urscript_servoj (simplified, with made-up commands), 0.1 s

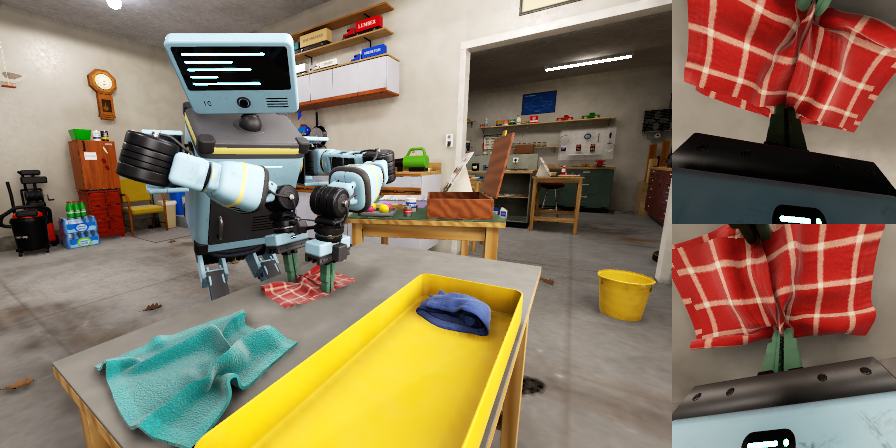R joints 126 14 -110 113 74 -70 86, 422 -4 14, 16 5 -99, 30 -95 0, 3. L joints 121 14 -103 81 93 -77 -95, 535 32 14, -7 -2 -100, -30 95 0, 3. Torso joints 296. Base. Camera 1165 -348 302, -83 54 -18, 55 84 -2
right: servoj([2.2001, 0.2413, -1.9233, 1.9789, 1.2892, -1.2294, 1.5045])
right: rq_move(248)
left: servoj([2.1065, 0.2387, -1.7892, 1.4211, 1.6206, -1.3387, -1.6625])
left: rq_move(248)
set_torso([0.296])
set_base([0.000, 0.000, 0.0000])

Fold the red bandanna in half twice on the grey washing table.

right: servoj([2.1952, 0.2393, -1.9270, 1.9756, 1.2834, -1.2269, 1.5056])
right: rq_move(228)
left: servoj([2.1021, 0.2402, -1.7912, 1.4189, 1.6172, -1.3347, -1.6653])
left: rq_move(232)
set_base([0.000, 0.000, -0.0003])
